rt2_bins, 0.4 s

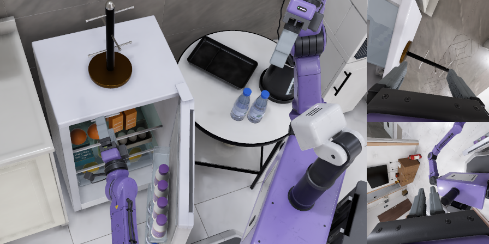R 242 -91 1518, 0 70 -71, 2 -71 -70, 14. L 634 -77 947, 65 -76 7, 17 22 96, 94. Camera 264 594 2305, 10 -50 -86, -91 -39 12

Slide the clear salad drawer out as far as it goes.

0 127 128 128 128 128 128 217 140 98 137 163 108 130 0
